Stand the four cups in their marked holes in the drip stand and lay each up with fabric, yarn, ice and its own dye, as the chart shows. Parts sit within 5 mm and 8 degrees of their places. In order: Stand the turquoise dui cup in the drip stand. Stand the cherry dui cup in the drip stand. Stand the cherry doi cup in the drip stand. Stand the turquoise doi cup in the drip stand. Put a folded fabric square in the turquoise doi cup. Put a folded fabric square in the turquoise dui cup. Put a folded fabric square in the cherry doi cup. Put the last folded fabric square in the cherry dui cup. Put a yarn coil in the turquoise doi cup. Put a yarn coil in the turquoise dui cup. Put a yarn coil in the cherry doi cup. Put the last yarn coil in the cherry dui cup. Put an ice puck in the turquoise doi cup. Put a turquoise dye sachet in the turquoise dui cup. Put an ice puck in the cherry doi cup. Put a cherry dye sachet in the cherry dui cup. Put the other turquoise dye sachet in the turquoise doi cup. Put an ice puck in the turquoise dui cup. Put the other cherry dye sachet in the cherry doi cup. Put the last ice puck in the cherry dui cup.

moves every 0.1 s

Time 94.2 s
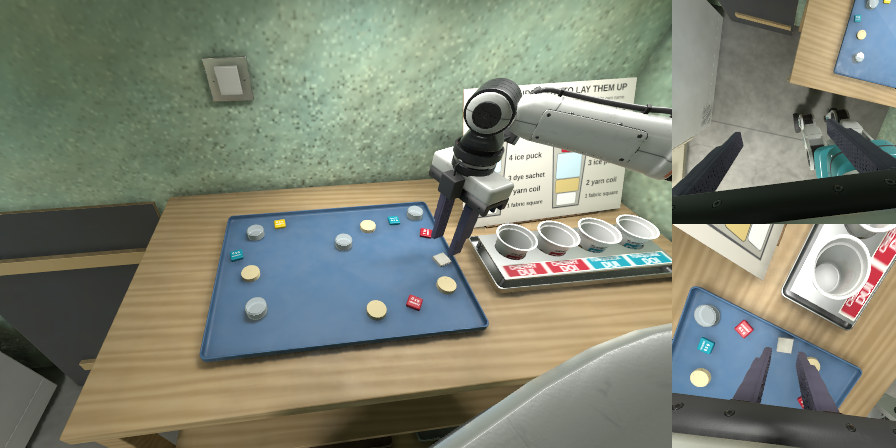C543 R551608352500600500542500409038e610541305 L405518257500600500588500547128e399476186 E472543

R498507499
hold
R500500500
hold
R500500500
R501505500
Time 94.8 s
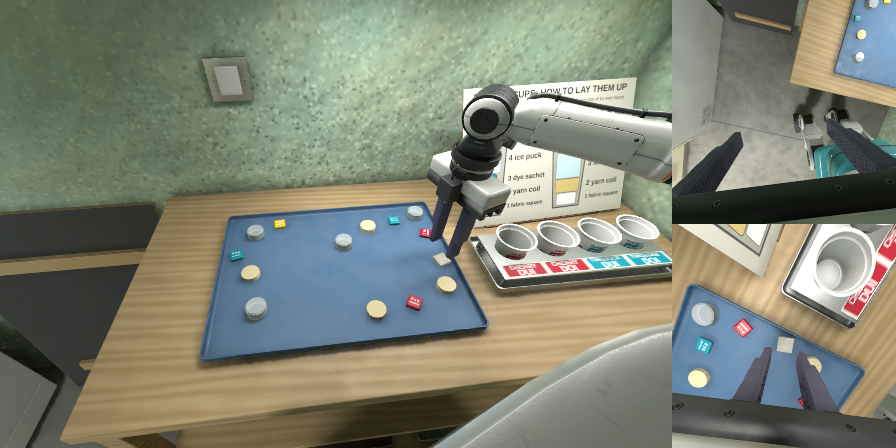C543 R551609352500600500542500409038e610542306 L405518257500600500588500547128e399476186 E472543

R501511500
R501518499
R501522499
R500518500
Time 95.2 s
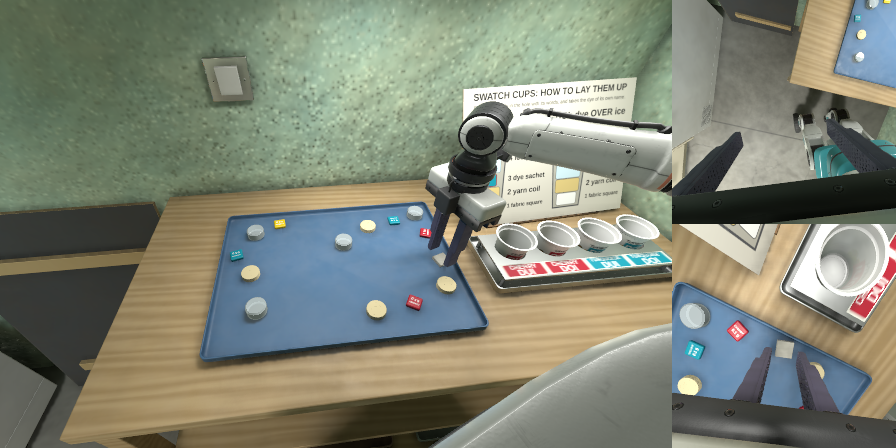C543 R552616351500600500542500409038e610543305 L405518257500600500588500547128e399476186 E472543

R500512500
hold
hold
hold
R500500501500500500485
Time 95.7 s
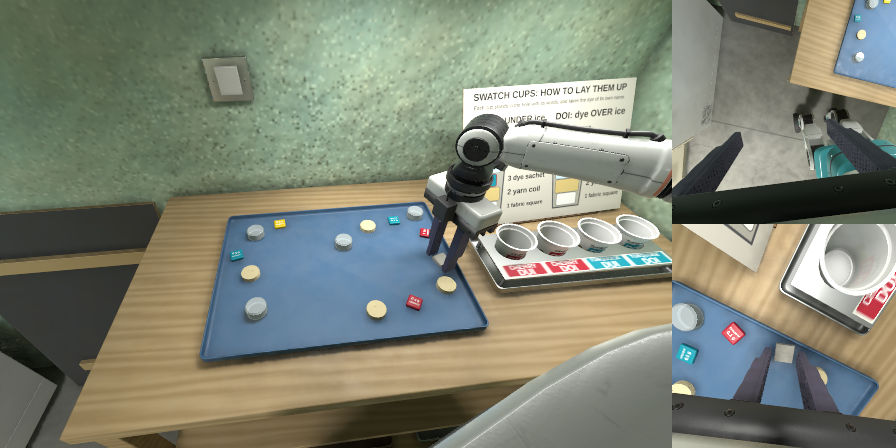C543 R552619351500600500542500409038e610544305 L405518257500600500588500547128e399476186 E472543

hold
hold
hold
hold
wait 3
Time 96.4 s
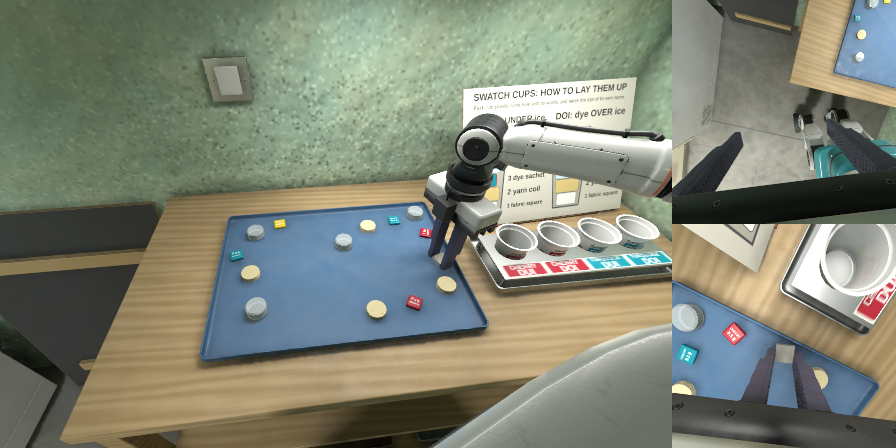C543 R552619352500600500542500409027e610544305 L405518257500600500588500547128e399476186 E472543

R500495500
R500489500
R502480500
R506473500500502500500
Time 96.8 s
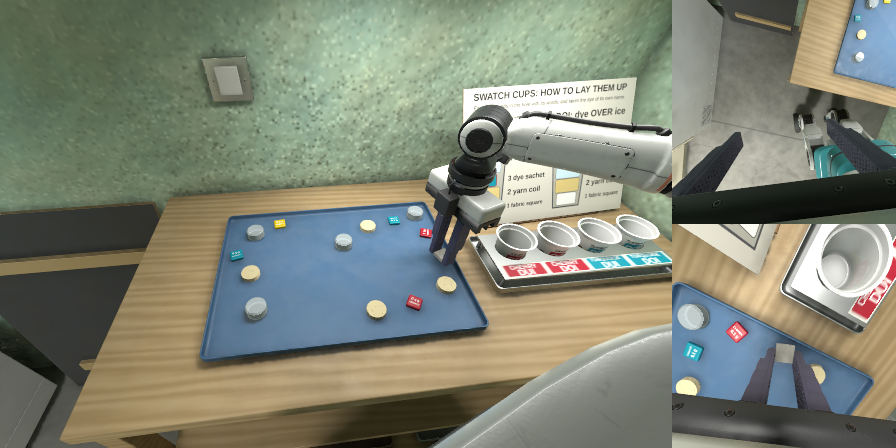C543 R552615351500600500542500409027e611543305 L405518257500600500588500547128e399476186 E472543

R513466501500506500500
R522463502500509500500
R533467503500512500500
R542477503499514499500
